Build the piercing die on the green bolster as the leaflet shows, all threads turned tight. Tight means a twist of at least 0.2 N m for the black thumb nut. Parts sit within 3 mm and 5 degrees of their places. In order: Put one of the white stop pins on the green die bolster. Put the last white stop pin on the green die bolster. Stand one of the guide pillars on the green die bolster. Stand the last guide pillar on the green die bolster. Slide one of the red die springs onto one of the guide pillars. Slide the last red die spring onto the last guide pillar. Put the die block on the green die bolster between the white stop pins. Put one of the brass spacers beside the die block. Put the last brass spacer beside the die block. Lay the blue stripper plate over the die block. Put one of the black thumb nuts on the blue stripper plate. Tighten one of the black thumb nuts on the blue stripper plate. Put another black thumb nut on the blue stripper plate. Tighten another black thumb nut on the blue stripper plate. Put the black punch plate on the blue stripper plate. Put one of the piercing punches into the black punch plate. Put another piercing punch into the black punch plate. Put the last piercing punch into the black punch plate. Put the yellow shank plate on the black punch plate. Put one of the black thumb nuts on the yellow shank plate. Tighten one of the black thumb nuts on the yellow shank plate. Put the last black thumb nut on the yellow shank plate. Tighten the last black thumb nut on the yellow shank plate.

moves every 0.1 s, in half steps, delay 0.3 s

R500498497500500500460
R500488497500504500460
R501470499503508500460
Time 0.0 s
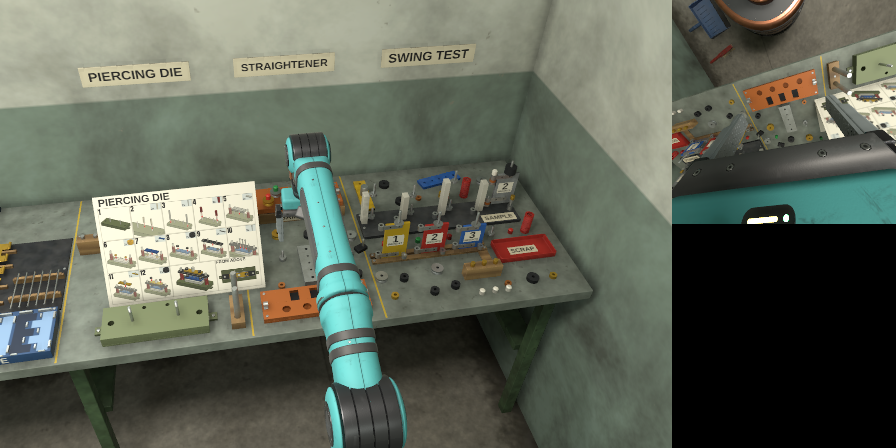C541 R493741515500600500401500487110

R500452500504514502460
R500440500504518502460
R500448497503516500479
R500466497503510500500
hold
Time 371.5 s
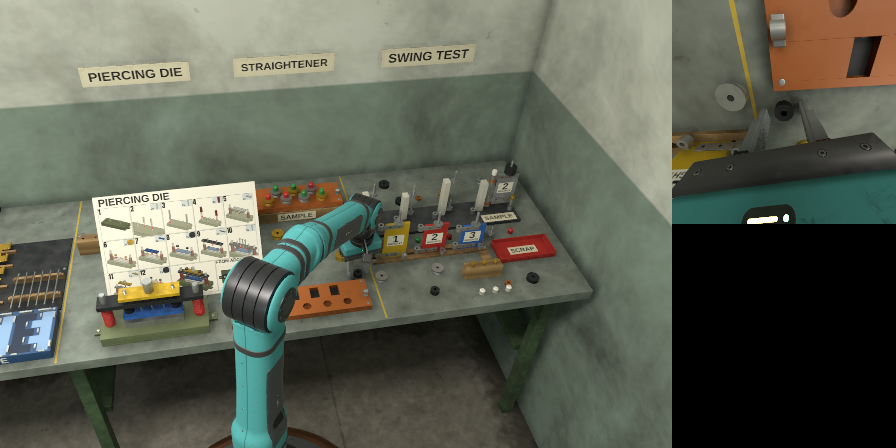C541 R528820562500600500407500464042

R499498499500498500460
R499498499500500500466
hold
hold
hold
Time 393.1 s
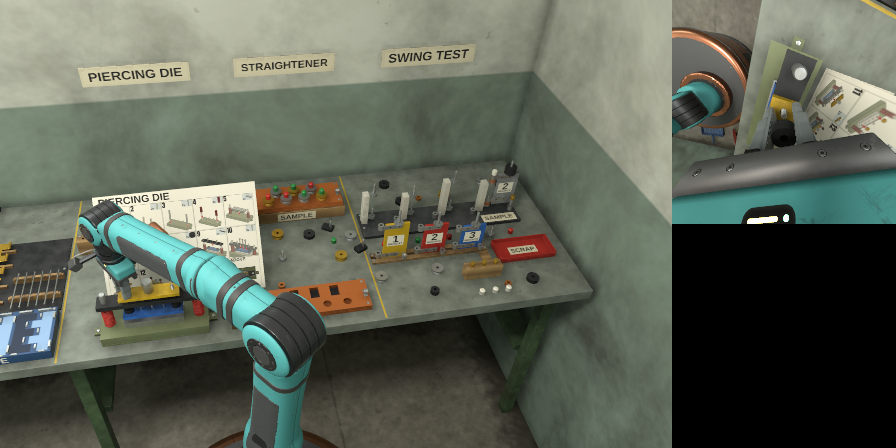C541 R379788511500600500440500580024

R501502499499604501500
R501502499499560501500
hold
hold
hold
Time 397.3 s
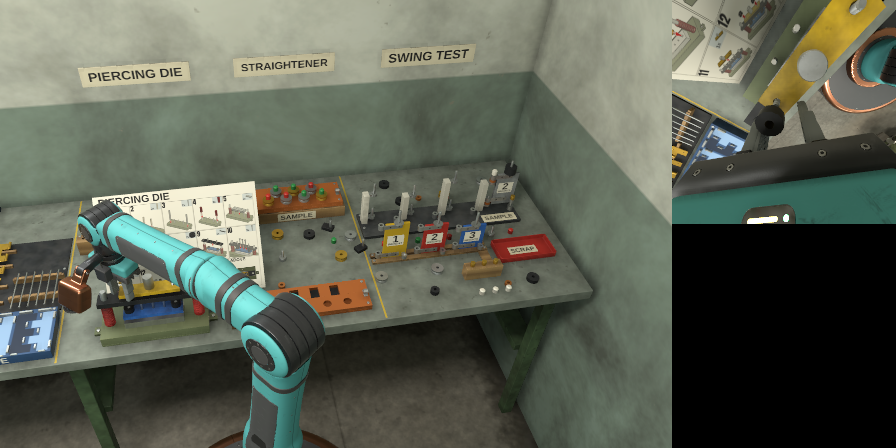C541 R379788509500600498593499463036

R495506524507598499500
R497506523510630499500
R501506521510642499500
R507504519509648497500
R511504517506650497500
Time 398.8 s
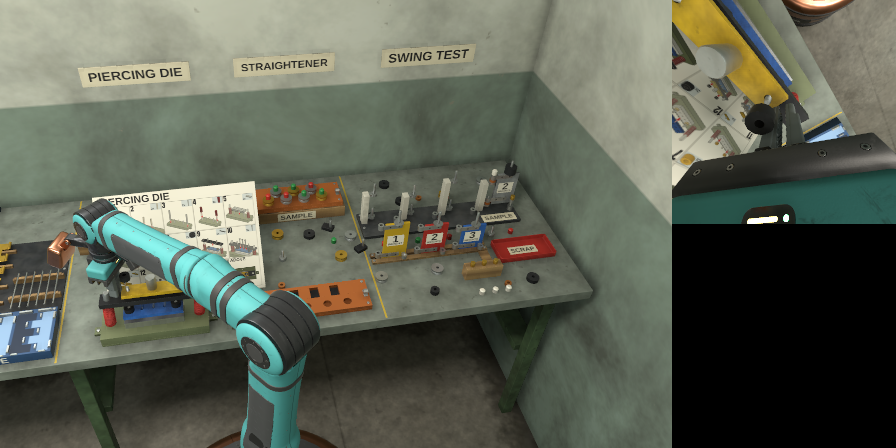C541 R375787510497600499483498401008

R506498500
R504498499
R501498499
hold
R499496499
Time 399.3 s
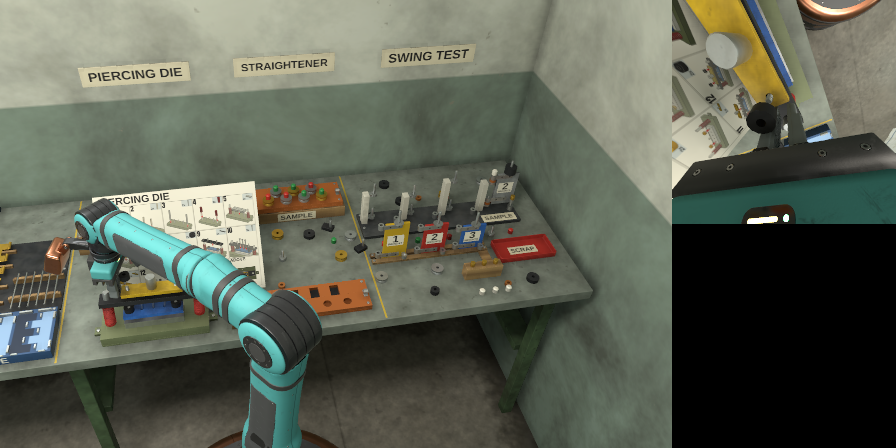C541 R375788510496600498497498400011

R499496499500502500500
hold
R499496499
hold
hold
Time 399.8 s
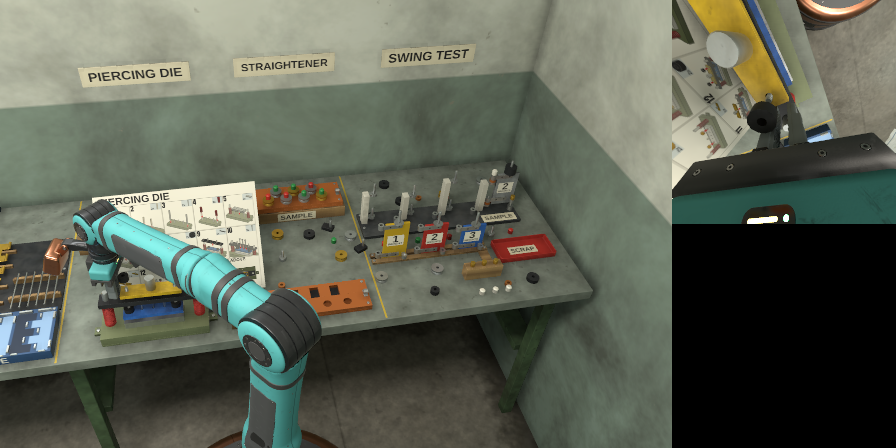C541 R374788510496600498496498400011

hold
hold
R501496499
hold
hold
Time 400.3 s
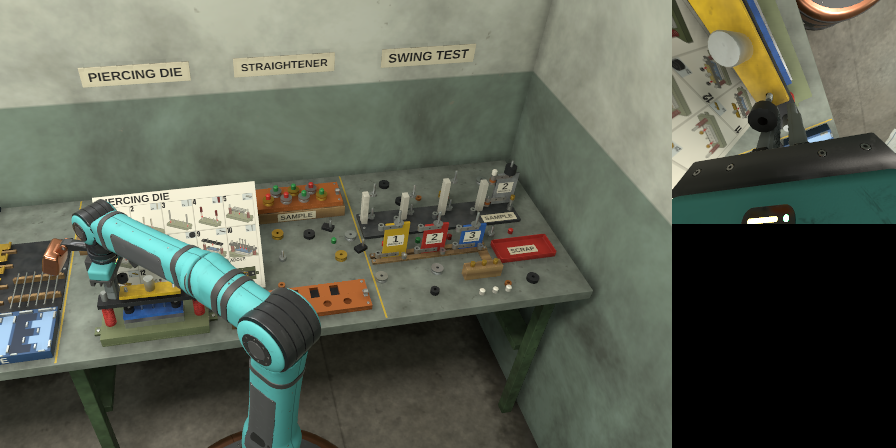C541 R374788510497600498496498400011

R500496500
R497494500
R493492498
R493488498
R493486498
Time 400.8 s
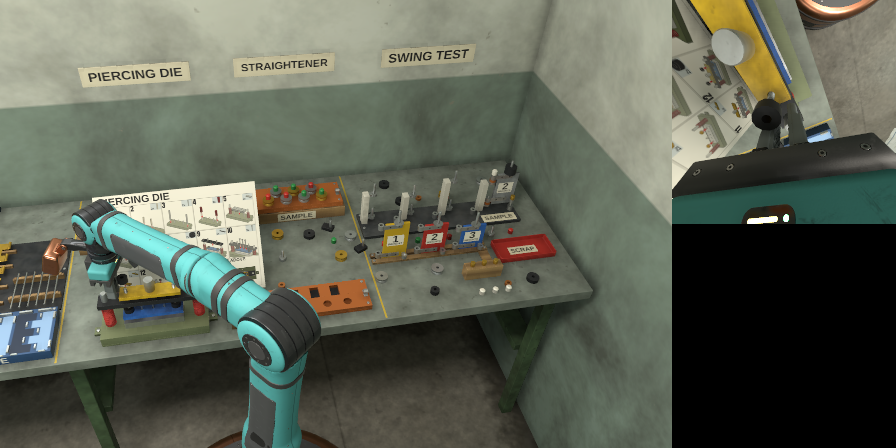C541 R373788510496600498496498400012

R496484498
R497484497
R499484499
R499482499
R499484499
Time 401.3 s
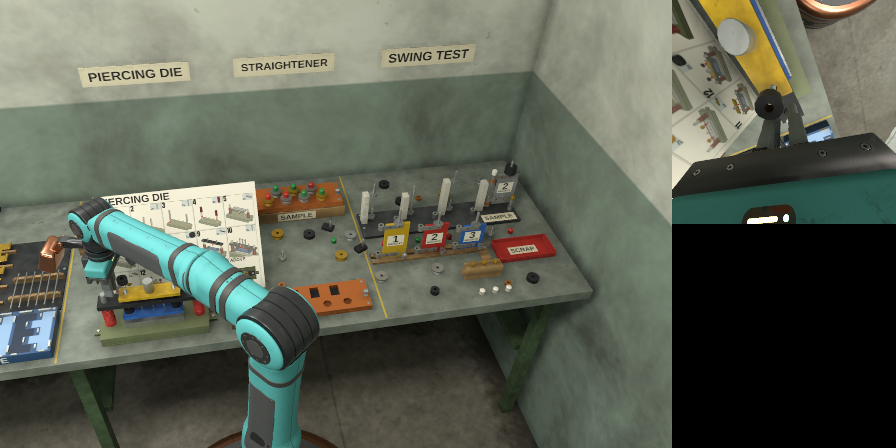C541 R372786510496600498496498400012

hold
hold
hold
hold
hold
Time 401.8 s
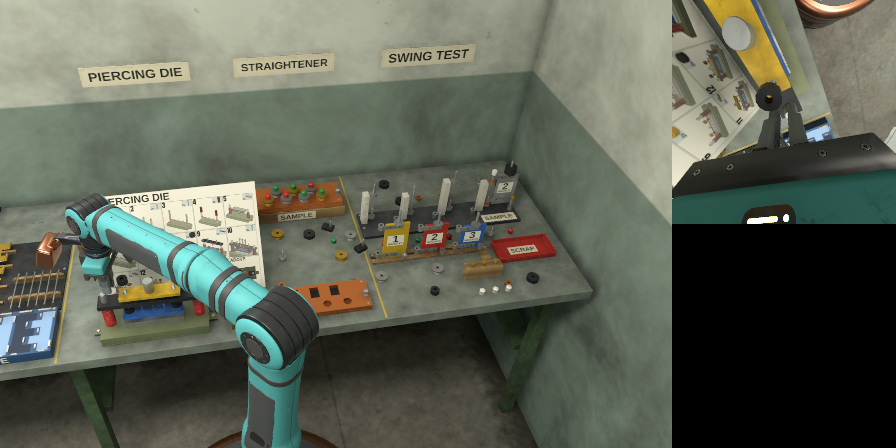C541 R371783510496600498496498400012

hold
R506498497
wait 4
R501488499500500500530
R501476499
R503468500501500499500
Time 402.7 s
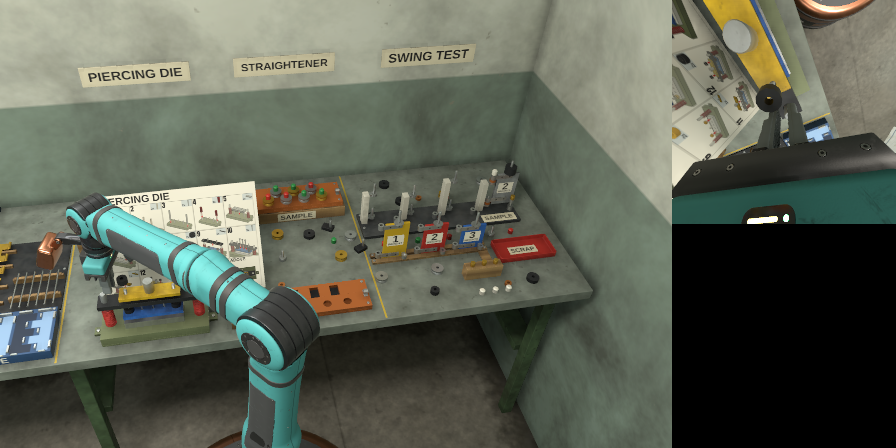C541 R372783510496600498496498400012

R506466500503500497500
R514474500503500494500
R525484503503500494500
R537494504
R542496504
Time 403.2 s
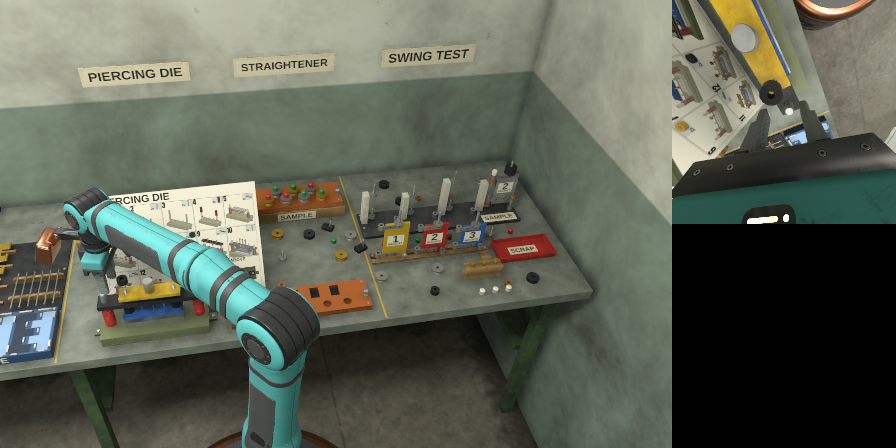C541 R372779510497600499496499400042

R540498504
R534496504
hold
R513498499
hold
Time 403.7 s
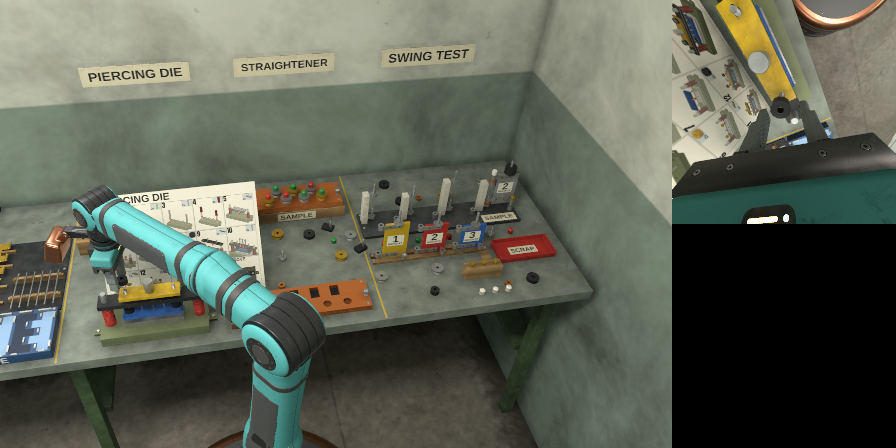C541 R379778511500600500496500400042

R503498497501500499494
R501498499
hold
hold
hold
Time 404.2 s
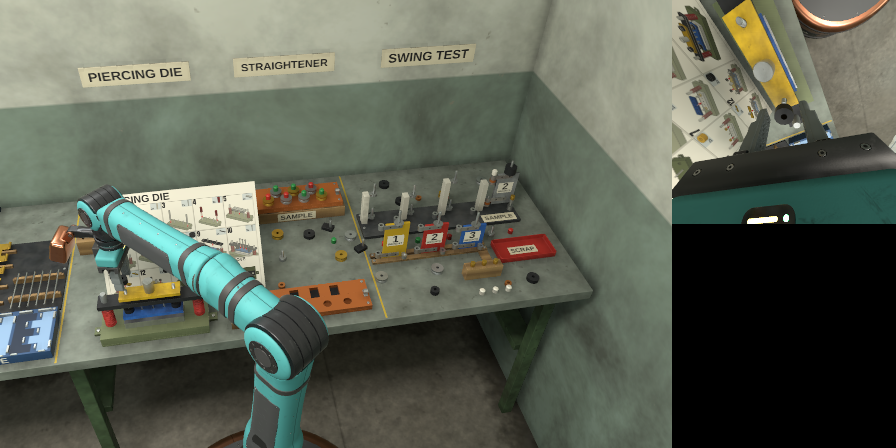C541 R381778511500600500496500400036

hold
R499500499
R497500500499498501497
R497500500
hold
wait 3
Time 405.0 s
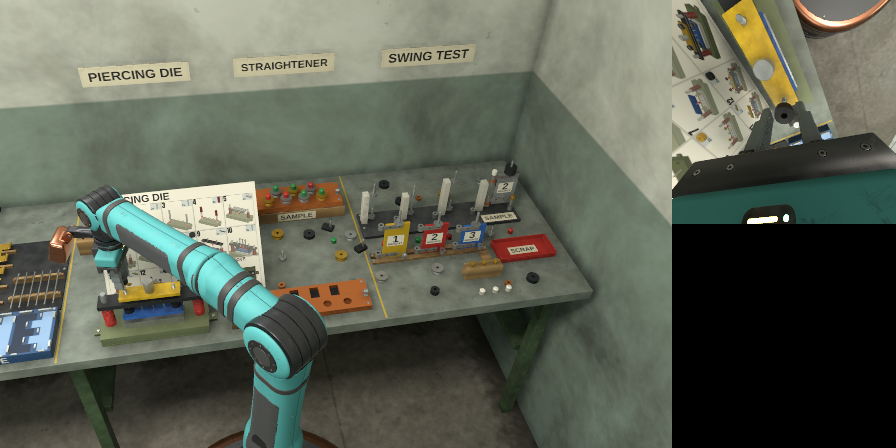C541 R380778511500600500496500400033

hold
R501498499500500500467
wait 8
R501498499500492500500
R501498499501476501500
R501498499501460501500
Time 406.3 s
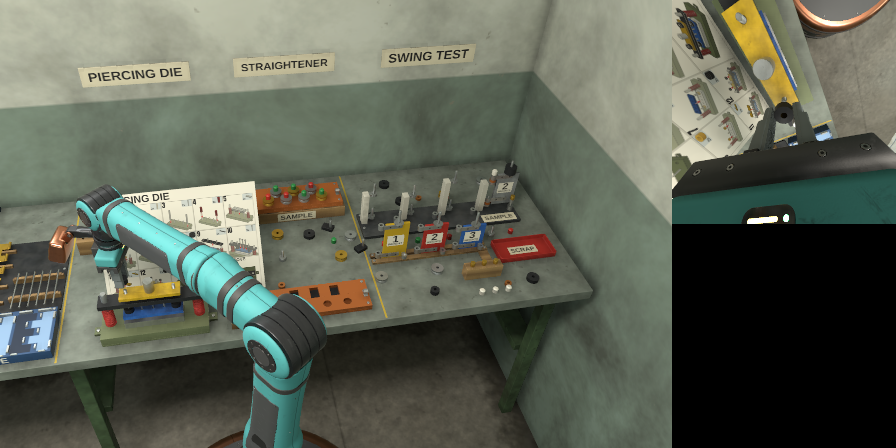C541 R380778511500600500496500400025

R501498499500450500500
R501498499500446500500
R501498499500446500500
R501498499501446501500
R501498499501446501500
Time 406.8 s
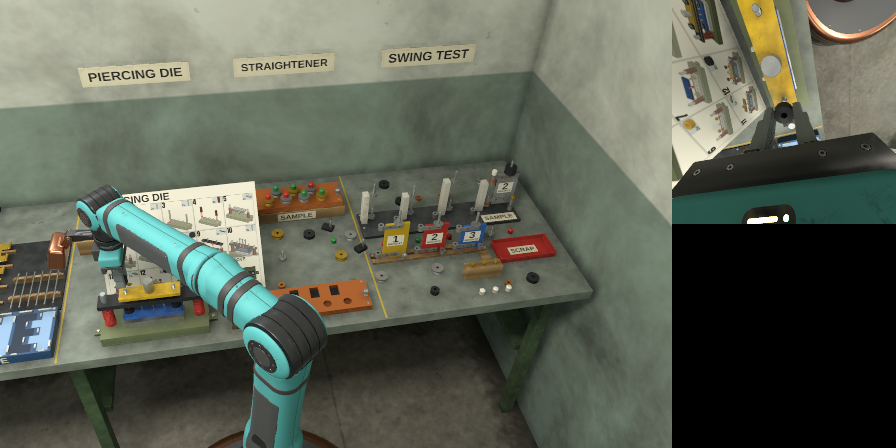C541 R380778511500600500518500402025

R501498499500444500500
R501498499500444500500
R501498499500446500500
R501498499501446501500
R501498499501446501500
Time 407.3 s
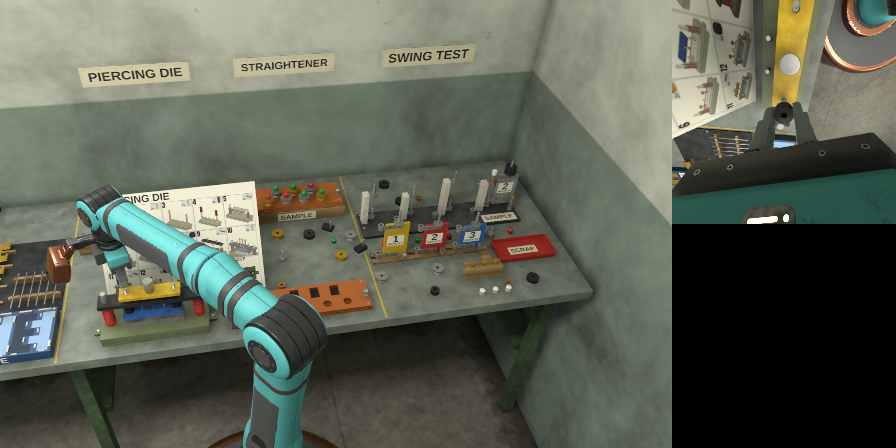C541 R380778511499600500554500416025

R501498499500448500500
R501498499500462500500
hold
hold
hold
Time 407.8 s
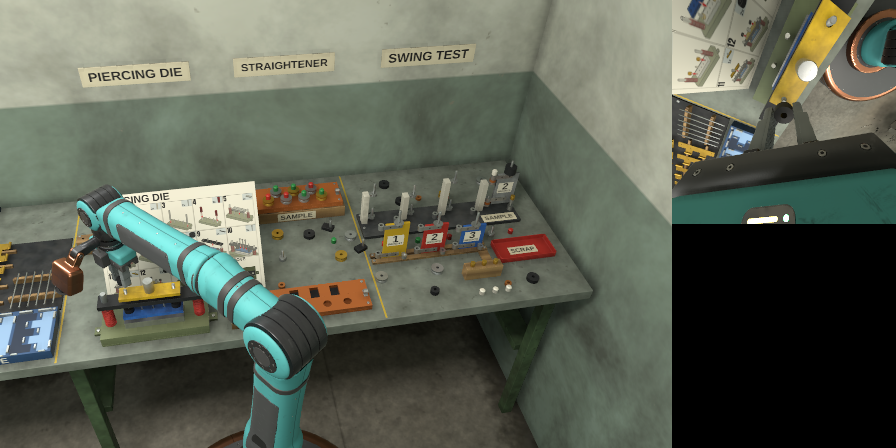C541 R380778511499600499581500442025

hold
hold
R501498499501478501500
R501498499501440501500
R501498499503404500500
R501498499503384500500
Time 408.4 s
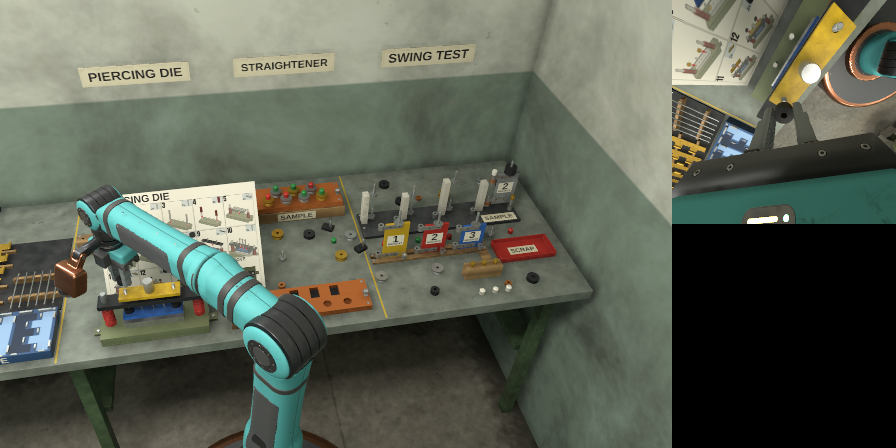C541 R380778511499600499585500447025

R501498499503376500500
R501498499500402500500
R501498499500440500500
hold
hold
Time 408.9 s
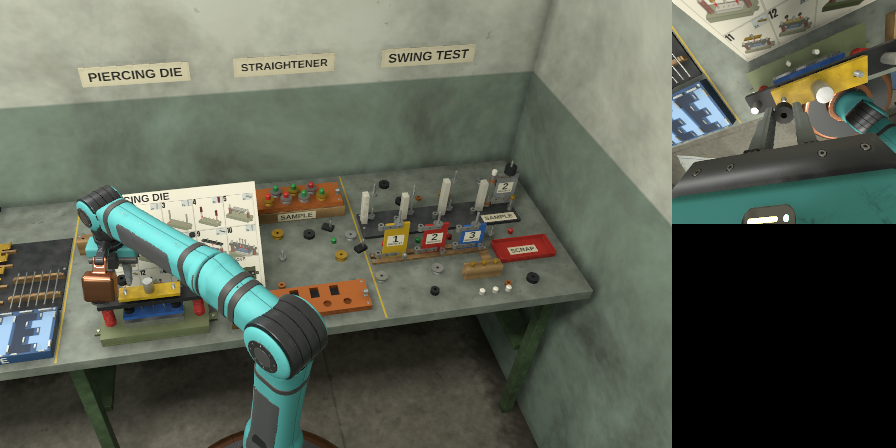C541 R380778511499600500599501513025

hold
hold
R501496499
R501494499
hold
hold
R501498499500500500514
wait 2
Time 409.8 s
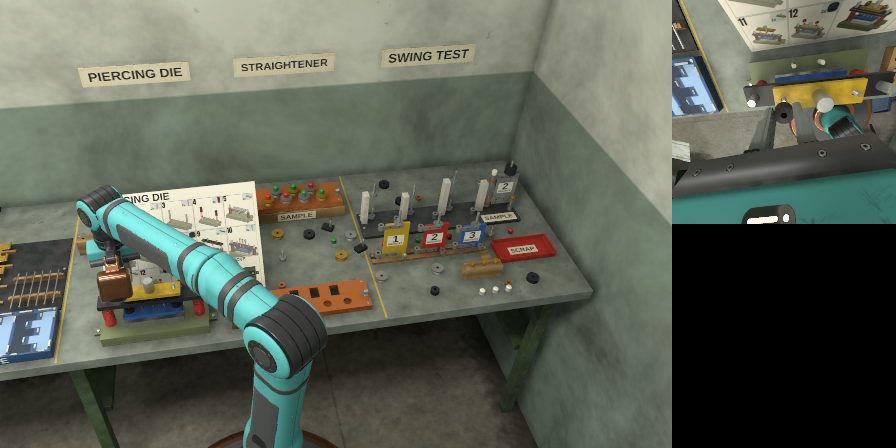C541 R380778511500600500595501530025

hold
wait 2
R501498499500520500500
R503498497500558500500
R503498497500592500500
R501498499500612500500
